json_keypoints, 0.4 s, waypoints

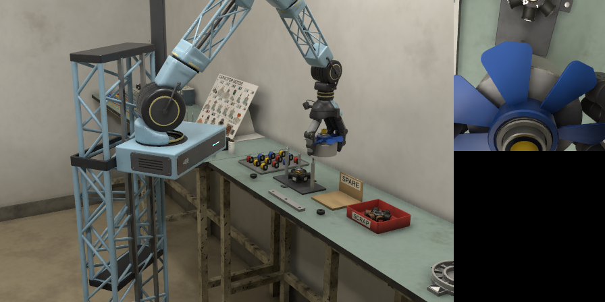R 444 495 185, 1 1 -100, 48 88 1, 106, tips 0 -64 176, 30 44 178, 0 66 177, -30 45 178. Base. Camera 969 -1486 793, -40 87 -30, 91 42 -1
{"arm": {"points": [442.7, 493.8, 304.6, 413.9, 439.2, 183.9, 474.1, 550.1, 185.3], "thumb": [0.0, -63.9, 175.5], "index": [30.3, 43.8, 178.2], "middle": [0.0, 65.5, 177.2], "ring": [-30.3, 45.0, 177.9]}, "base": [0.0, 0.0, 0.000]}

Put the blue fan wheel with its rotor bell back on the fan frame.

{"arm": {"points": [348.8, 550.1, 298.4, 324.5, 501.1, 177.9, 373.2, 601.1, 178.8], "thumb": [0.0, -39.2, 174.7], "index": [30.3, 28.2, 176.1], "middle": [0.0, 53.7, 178.6], "ring": [-30.3, 30.4, 175.9]}}
